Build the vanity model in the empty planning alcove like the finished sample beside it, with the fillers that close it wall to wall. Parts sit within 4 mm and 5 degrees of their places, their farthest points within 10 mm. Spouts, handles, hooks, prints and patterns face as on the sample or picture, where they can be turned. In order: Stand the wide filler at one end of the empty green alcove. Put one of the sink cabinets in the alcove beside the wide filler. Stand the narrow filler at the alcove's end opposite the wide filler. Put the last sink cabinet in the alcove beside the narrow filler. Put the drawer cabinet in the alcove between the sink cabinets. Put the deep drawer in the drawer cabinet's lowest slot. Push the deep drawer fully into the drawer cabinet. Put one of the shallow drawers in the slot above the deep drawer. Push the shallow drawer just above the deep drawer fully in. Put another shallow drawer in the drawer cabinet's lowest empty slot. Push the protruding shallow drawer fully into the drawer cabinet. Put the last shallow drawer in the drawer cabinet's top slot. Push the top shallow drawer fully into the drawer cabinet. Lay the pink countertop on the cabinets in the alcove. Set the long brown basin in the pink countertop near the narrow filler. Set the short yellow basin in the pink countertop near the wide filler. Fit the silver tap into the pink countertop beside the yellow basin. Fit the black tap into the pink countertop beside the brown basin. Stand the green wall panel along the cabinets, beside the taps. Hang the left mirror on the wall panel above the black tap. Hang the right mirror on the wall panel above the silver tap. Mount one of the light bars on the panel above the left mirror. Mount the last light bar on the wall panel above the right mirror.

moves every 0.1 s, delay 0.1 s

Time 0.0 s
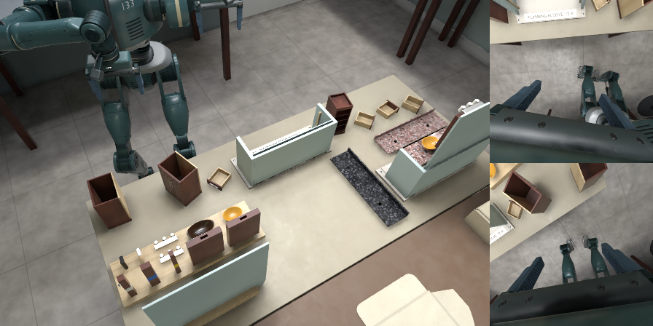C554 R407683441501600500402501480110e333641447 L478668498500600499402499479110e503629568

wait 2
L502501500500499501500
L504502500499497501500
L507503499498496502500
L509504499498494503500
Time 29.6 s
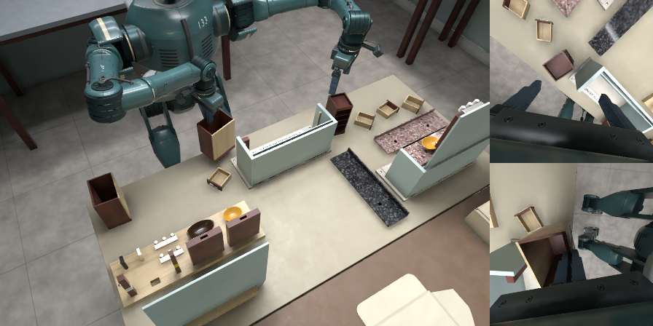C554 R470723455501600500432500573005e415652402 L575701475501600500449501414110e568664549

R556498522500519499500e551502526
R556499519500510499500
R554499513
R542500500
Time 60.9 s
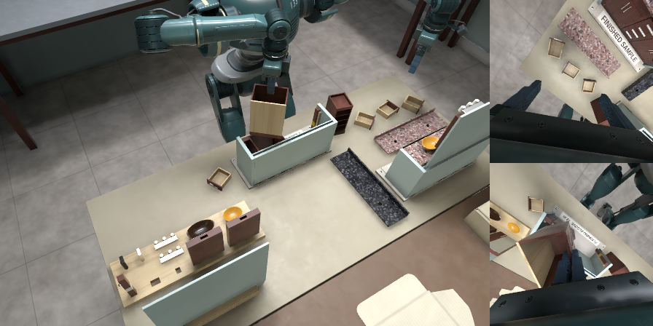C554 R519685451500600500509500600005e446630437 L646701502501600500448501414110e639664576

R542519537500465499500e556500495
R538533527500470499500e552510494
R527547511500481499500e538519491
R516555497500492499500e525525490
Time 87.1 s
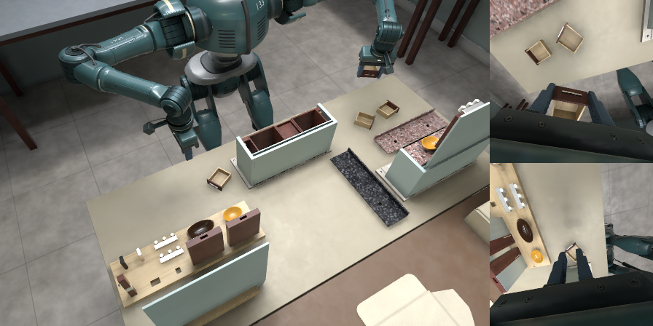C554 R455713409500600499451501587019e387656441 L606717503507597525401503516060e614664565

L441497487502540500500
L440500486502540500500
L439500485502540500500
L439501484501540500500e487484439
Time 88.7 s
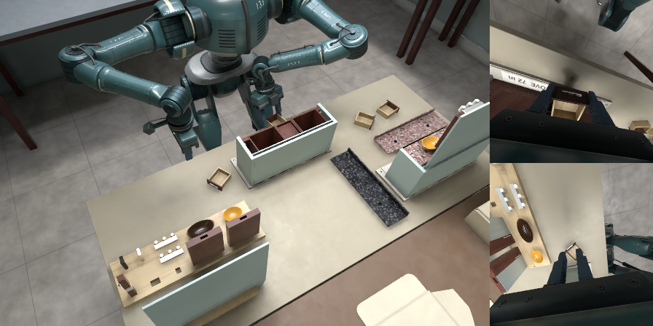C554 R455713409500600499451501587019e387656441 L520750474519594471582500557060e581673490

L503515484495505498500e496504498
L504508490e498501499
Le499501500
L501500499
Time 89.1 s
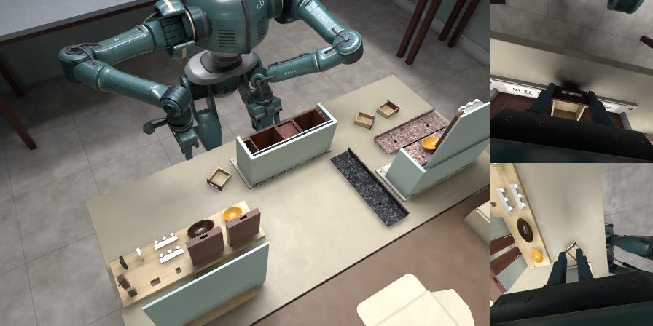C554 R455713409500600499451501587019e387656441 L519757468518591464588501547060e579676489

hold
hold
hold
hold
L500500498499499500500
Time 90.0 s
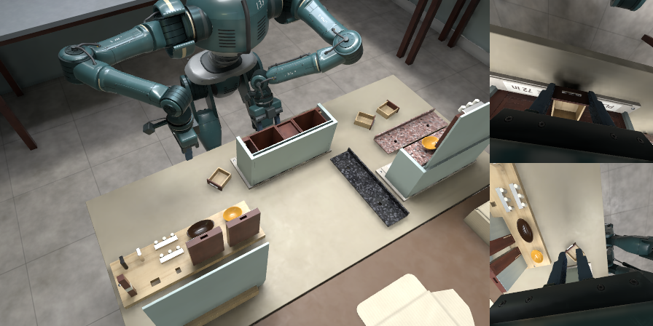C554 R455713409500600499451501587019e387656441 L519758466520591463587501548060e579676489

L502501496501500501500
L501500498503500502500
L501499499505500503500
L501498500506500504500
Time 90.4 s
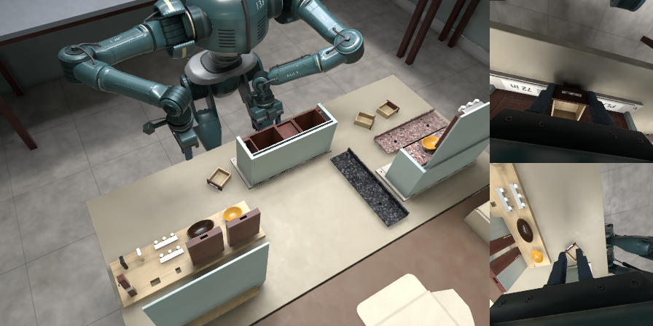C554 R455713409500600499451501587019e387656441 L520758465518592466587501549060e579675490

L501497499507500504500
L500496499507500504500
L500496499507500504500
L500496499505500503500
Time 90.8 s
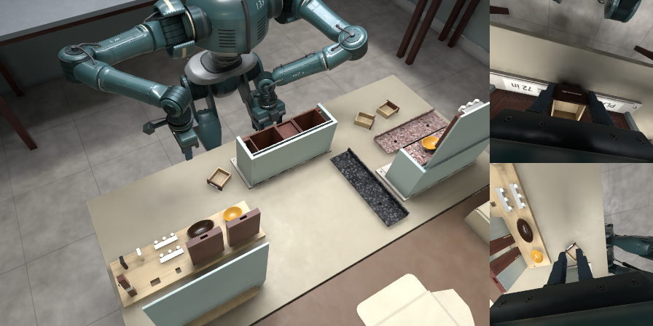C554 R455713409500600499451501587019e387656441 L520756465513596475587501549060e582674492

L500497498504500502500
L501498498
L502498497
L502499497
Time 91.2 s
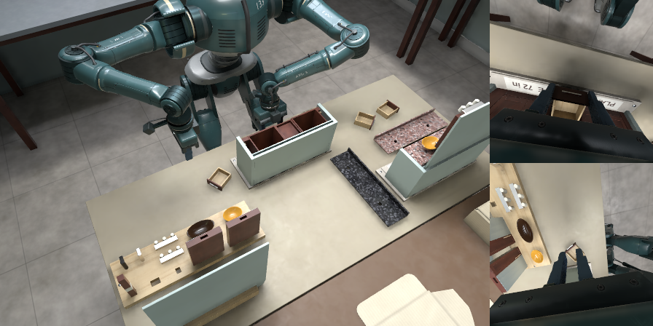C554 R455713409500600499451501587019e387656441 L521755464510598481588500548060e584673492

hold
hold
hold
L504499493
L508499485
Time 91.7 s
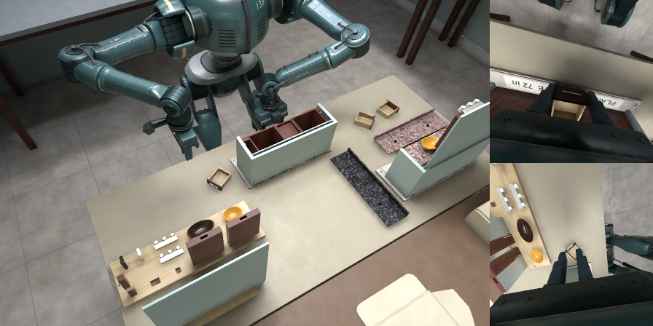C554 R455713409500600499451501587019e387656441 L521755464510598481587500548060e584673493

L510499481
L509499483
L506499490
L502499496500500500511
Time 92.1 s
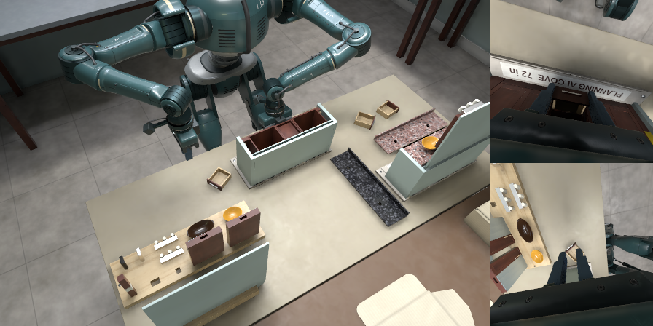C554 R455713409500600499451501587019e387656441 L525755457510598481587500548060e585672493

hold
hold
L500501501
L499501502
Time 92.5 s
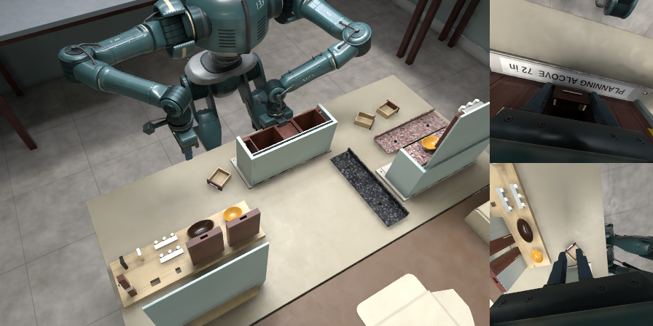C554 R455713409500600499451501587019e387656441 L525755456510598481587500549071e585672494

L496500507
L494499513500500501500
L497500513
L503500510500499500500
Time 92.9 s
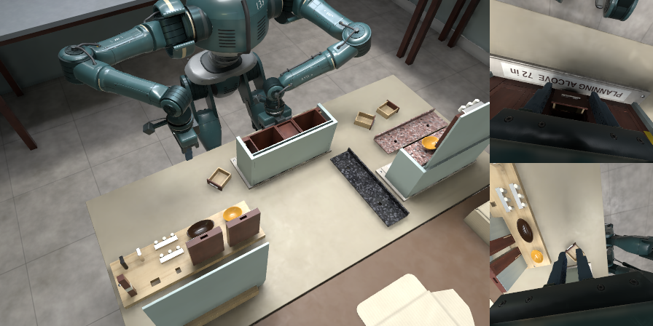C554 R455713409500600499451501587019e387656441 L524755459510598481587501548071e585672494

L507500505500498500500
L509500499500497500500
L509500493
L508500489
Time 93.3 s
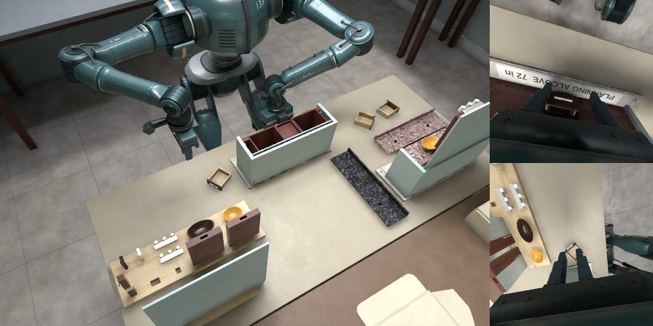C554 R455713409500600499451501587019e387656441 L526755461510598481586501551071e588672495

L506500490
L503500493
hold
L502499497
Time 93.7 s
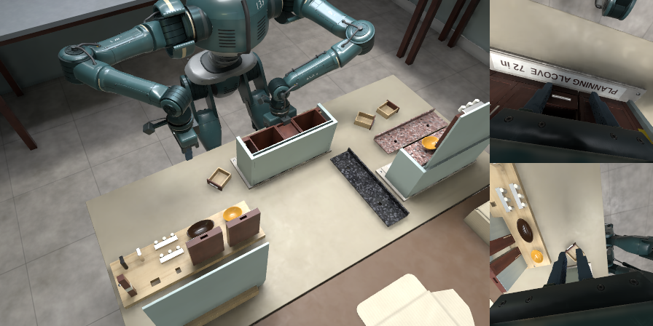C554 R455713409500600499451501587019e387656441 L529755458510598482586501551071e588672496

hold
hold
L497496506
L494491515499498500500
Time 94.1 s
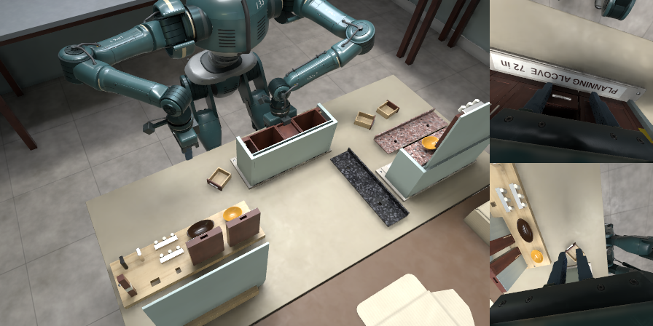C554 R455713409500600499451501587019e387656441 L529755458510598482586501550071e588672496

L495485527500490500500
L502481534500480500509
L510479537501471500500e511491510
Re501498500 L516479537501465500500e513491513
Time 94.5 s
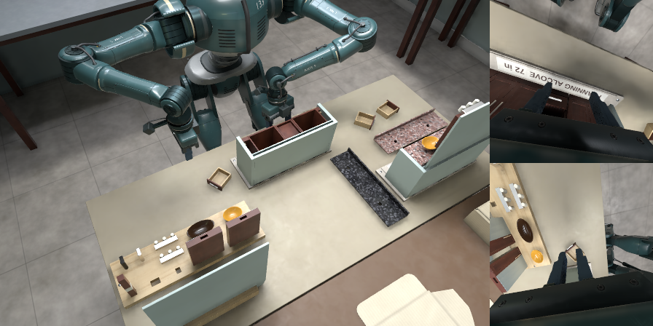C554 R455713409500600499451501587019e387656441 L528749468512598483578501563074e590670498

L520480536500462499500
L522481535500461499500
L525483531501461500500
L528487527501461500500
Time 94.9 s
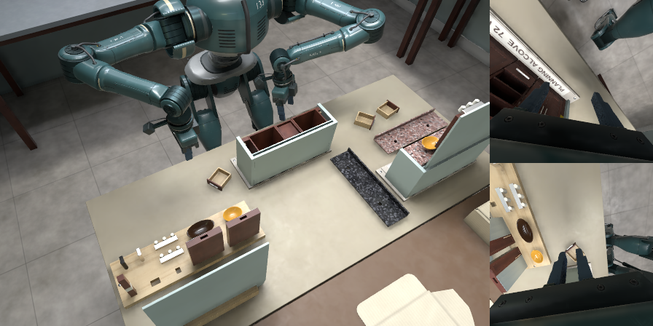C554 R455713409500600499451501587019e387655441 L536740483519598491533502594080e597666505

L532490523501461500500
L535492520500461500500
L538496517500461500500
L540498513500462500500
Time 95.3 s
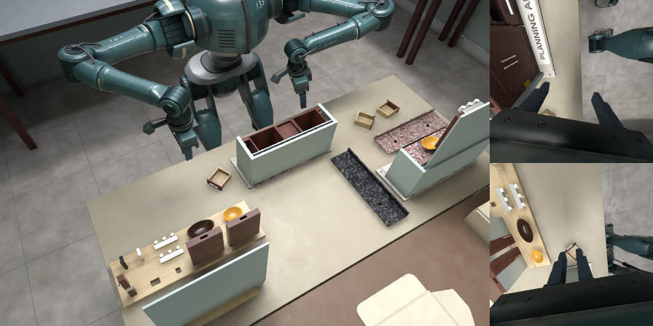C554 R455713409501600499451501587019e387655441 L550735494520598504475501597080e607665522

L542499511501462500500e514498549
L543500510501462499500
L543501508500462499500
L542502505500462500500
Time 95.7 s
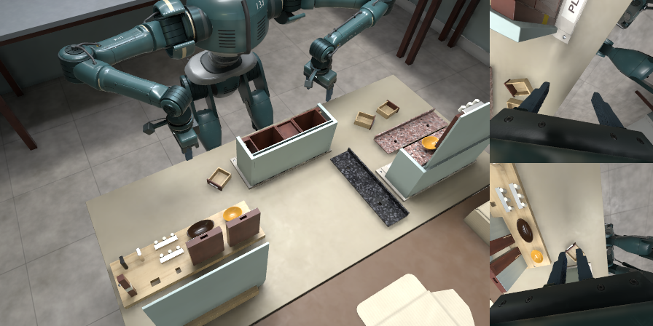C554 R455713409501600499451501587019e387655441 L568735499515598514426501567080e614665543

L541504501500462500500
L540507498500462500500
L539509495500462500500
L538510491501462500500e499501506
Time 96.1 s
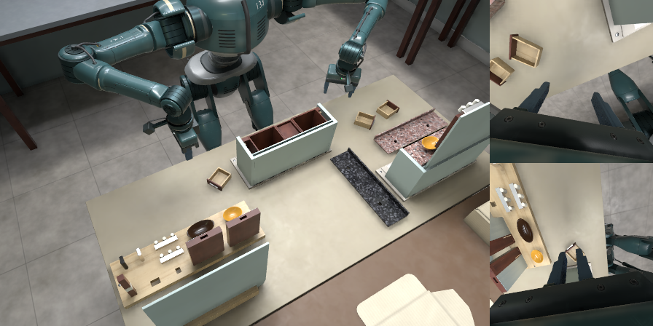C554 R455713409501600499451501587019e387655441 L587737500504598520401501516080e614668558

L537512487501462499500e500500498
L537513483500462499500e501502493
L537514482500462500500
L536515481499462500500
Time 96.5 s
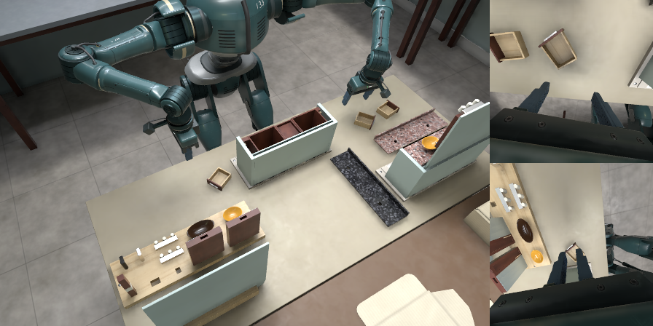C554 R455713409500600499451501587019e387655441 L603742495493598520409501459080e614668558

L534515481499464499500
L532513483500468499500
L524510487500476500500
L515507492499485500500
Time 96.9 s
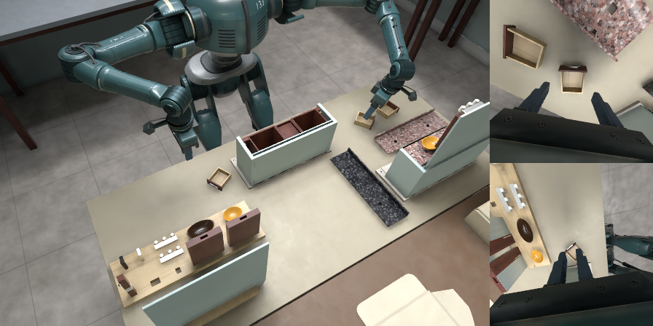C554 R455713409500600499451501587019e387655441 L618748487484598513443501418080e614671553

L507503496499493499500
L503501499500497499500
hold
L500500500
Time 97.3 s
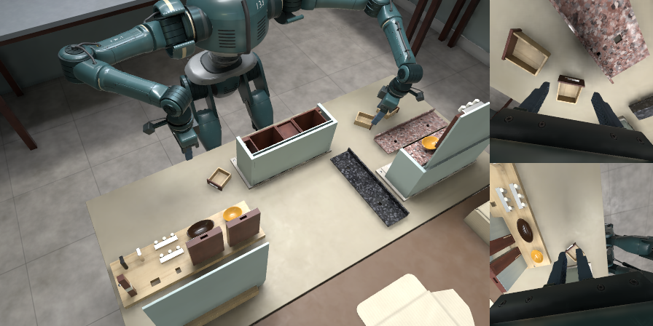C554 R455713409500600499451501587019e387655441 L622750485482598510456501410080e614672551

hold
hold
L499508500
L498516500500500501500
L498521501
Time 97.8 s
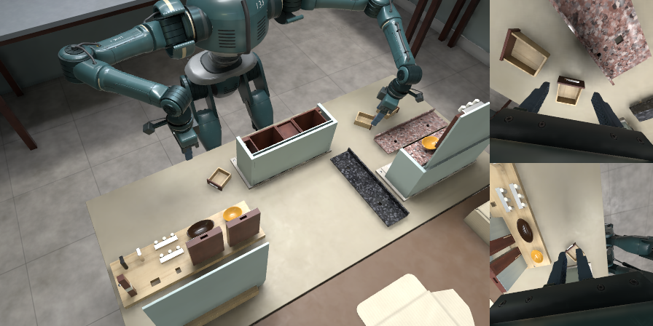C554 R455713409500600499451501587019e387655441 L622752485482598510456501410080e614673551

L498521501e499504495
Re499503500 L498519501
L498516501
L499510501
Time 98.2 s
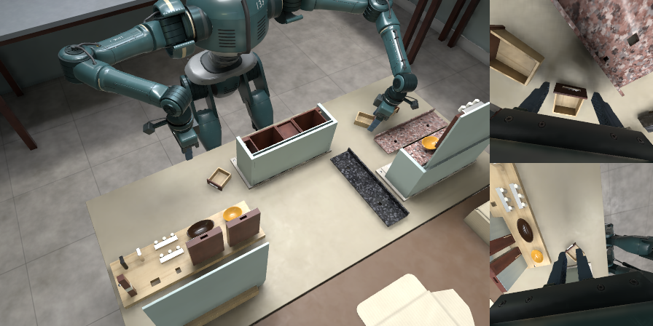C554 R455713409501600499451501587019e387656441 L621761486481598510456501410080e614676548

L500503500
hold
hold
L500500500500500500474
hold
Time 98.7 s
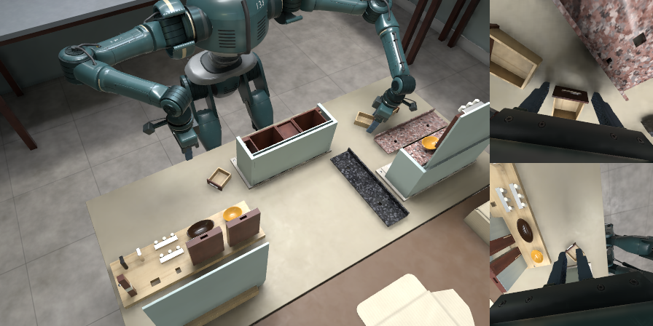C554 R455713409500600499451501587019e387656441 L620763486482598510456501410080e614677548

hold
hold
hold
hold
L500496500500500500493
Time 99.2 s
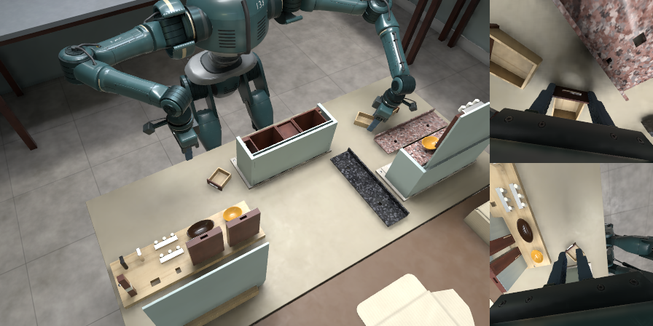C554 R455713409500600499451501587019e387656441 L620763486482598510456501410060e614677548

L500489500500500500504
L500484500
L499484500
L500487500
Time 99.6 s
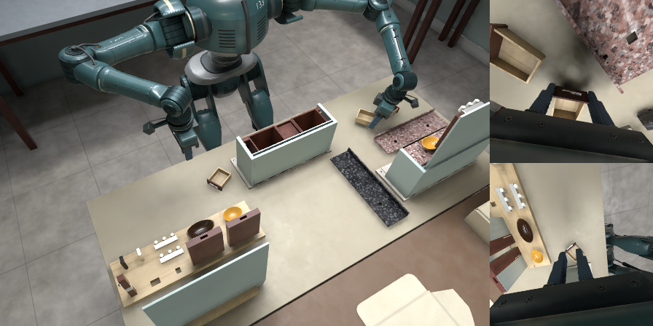C554 R455713409500600499451501587019e387656441 L620758486482598510456501410060e614675549

L500493500
hold
hold
L495493501501507500500
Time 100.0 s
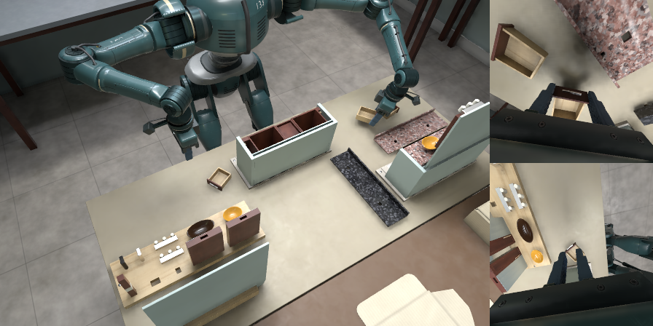C554 R455713409500600499451501587019e387656441 L620755486482598510456501410060e614674550

L489484502501514500500
L482473503501523501500e501486502
L477465506501531501500
L473459506501536501500
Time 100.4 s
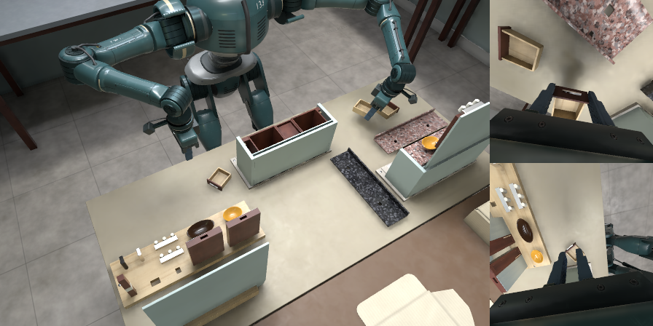C554 R455713409500600499451501587019e387656441 L615747487485598515434501425060e614671551

L472456506502539501500
L471456506502540501500
L471457505502539501500
L469461504502539501500e498483490
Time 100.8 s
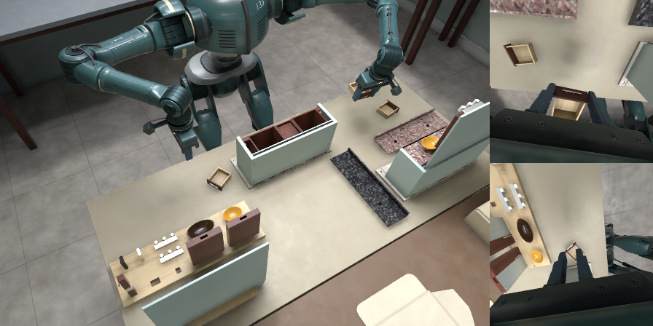C554 R455713409500600499451501587019e387656441 L603728489495597523404502473060e614665552

L466466502502539500500
L463473501502539500500
L460480499502539500500
L456487497502539500500
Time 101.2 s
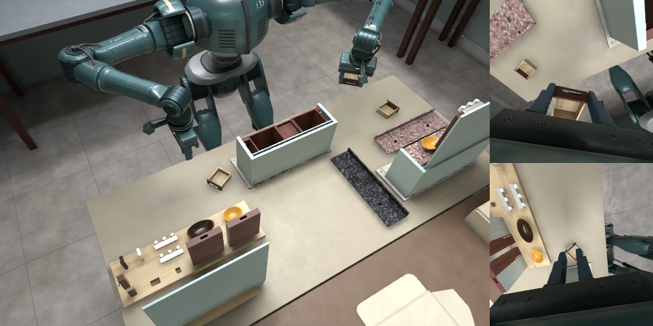C554 R455713409500600499451501587019e387656441 L588714490510596525405502532060e614659547

L453492496501538500500e492489468
L450497495501538500500e488488462
L449500494501539499500e484491456
L449502492501539499500e480493453
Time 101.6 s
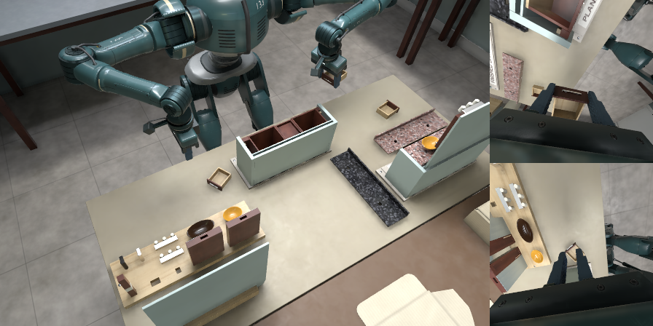C554 R455713409500600499451501587019e387656441 L567711488524596517439502579060e610654533

L451505491501538500500e476495454
L454511491501539500500e475499457
L457517490500539499500e473504459
L460524489500538499500e473510462
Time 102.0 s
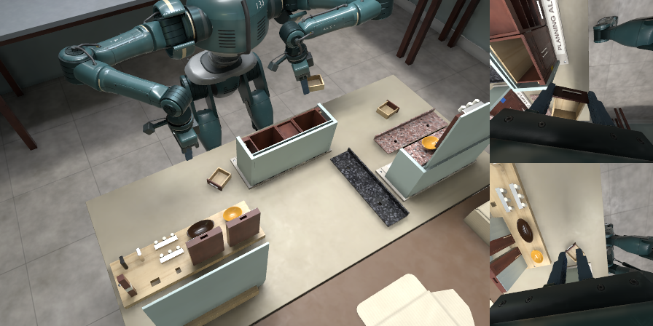C554 R455713409500600499451501587019e387656441 L545714484531595501494501600060e600652513

L463530488500538500500e473515467
L466536487499539500500e477518473
L468540486499539500500e479520477
L470542486499538499500e480521480
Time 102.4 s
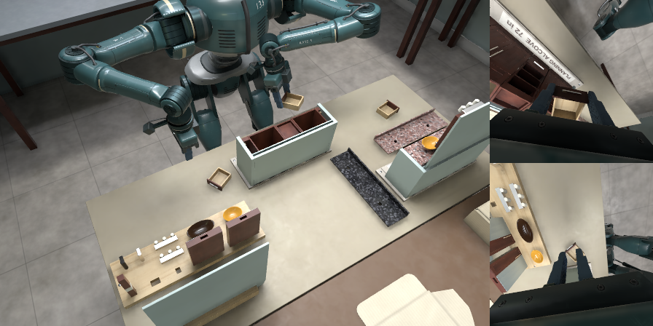C554 R455713409500600499451501587019e387656441 L529728479528595483550501586060e589658498

L472541487499536499500e480520483
L479535486498529499500e485514488
L489528485496520499500e489511493
L498520485496511498500
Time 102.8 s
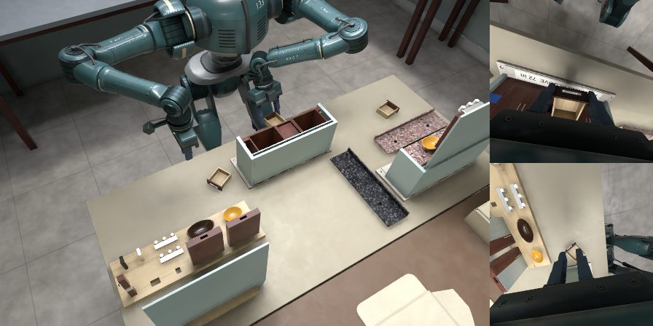C554 R455713409500600499451501587019e387656441 L518744473518593470585500553060e580666490

L504513486496504498500
L505507491497500499500
hold
hold
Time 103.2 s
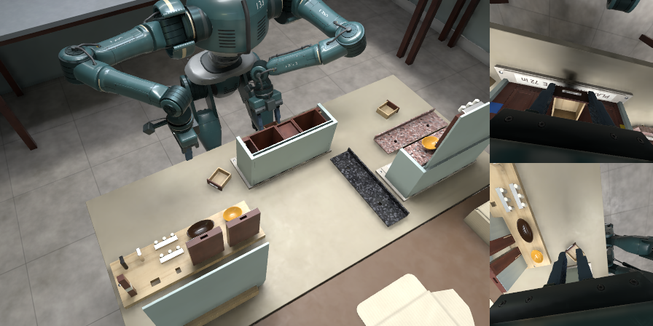C554 R455713409500600499451501587019e387656441 L519749468518591464588501547060e579669489

L500500500500500499500
hold
L500500500500500500500
hold
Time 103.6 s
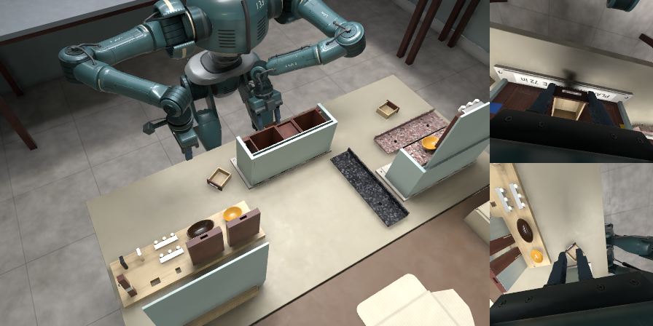C554 R455713409500600499451501587019e387656441 L519749468519591464588500547060e579669489

hold
hold
L501500498
L502500496499499500500
L503500495
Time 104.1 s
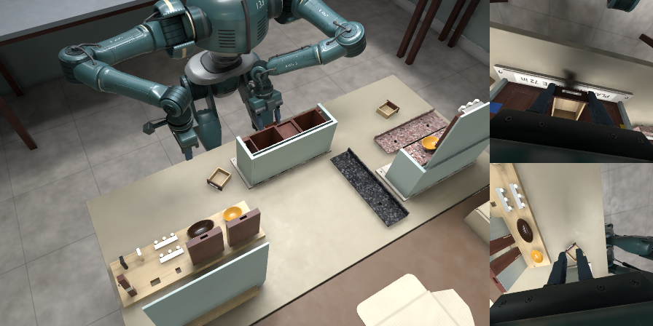C554 R455713409500600499451501587019e387656441 L519749468519591464588501547060e579669489

L503500495500499500500
L502501496501500500500
L501502497502500501500
L501500499503500502500
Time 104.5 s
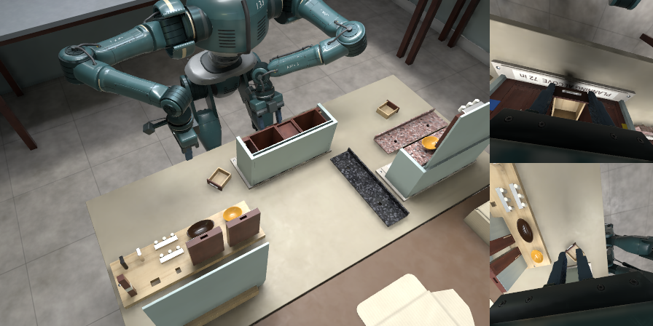C554 R455713409500600499451501587019e387656441 L520749466519591464588501548060e580668489

L501498499505500503500
L501497499507500503500
L500497499507500504500
L500496500506500504500
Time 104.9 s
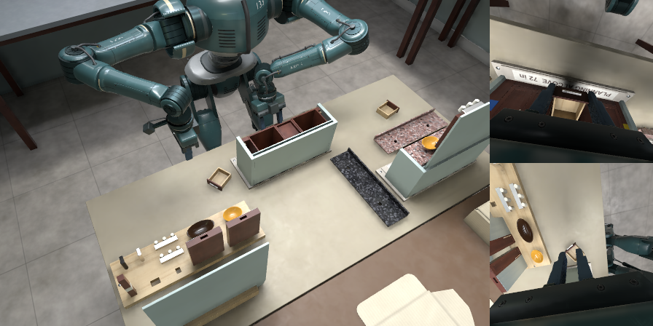C554 R455713409500600499451501587019e387656441 L520749465516594470588500548060e582667491

L500496500506500504500
L500496498505500503500
L501497498504500502500
L501498497
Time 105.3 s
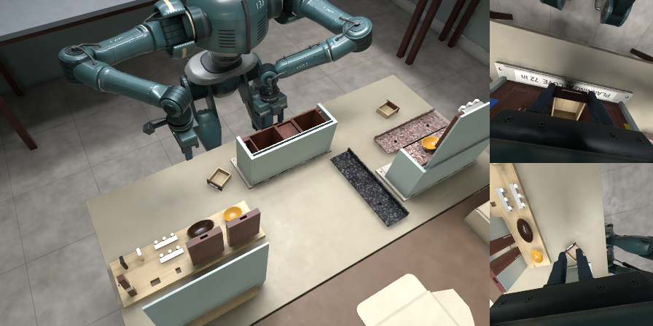C554 R455713409500600499451501587019e387656441 L521747465511597479587501548060e584667493

L502499496
hold
hold
L500499500
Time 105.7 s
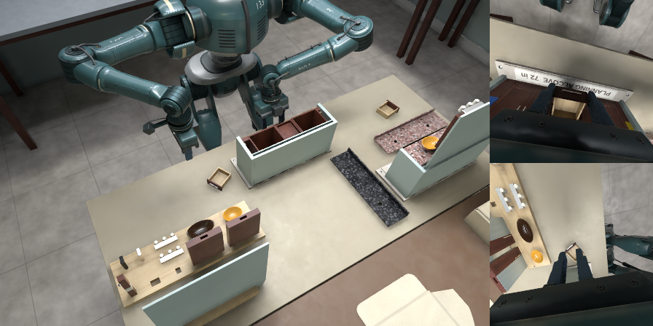C554 R455713409500600499451501587019e387656441 L521747464510598481588500548060e585666493

hold
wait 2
L504499492
L508500485
L510500482
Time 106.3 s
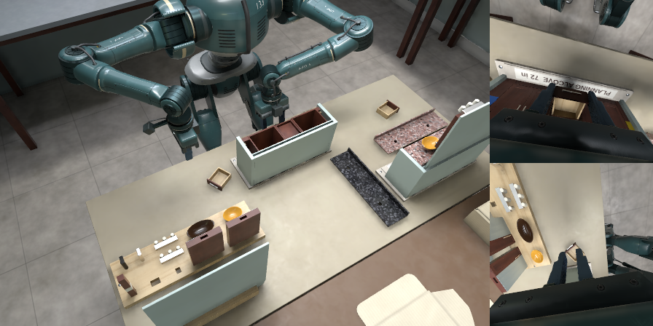C554 R455713409500600499451501587019e387656441 L522747463510598481588500548060e585666494

L509500483
L506499490
L502499497500500500511
hold
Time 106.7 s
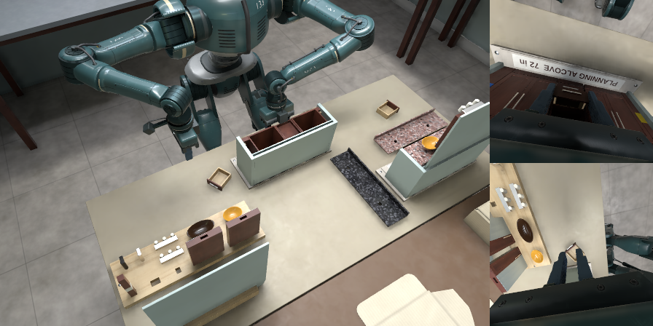C554 R455713409500600499451501587019e387656441 L525747456510598481587500548060e586666494

L500500500
hold
L499500501
L496500507
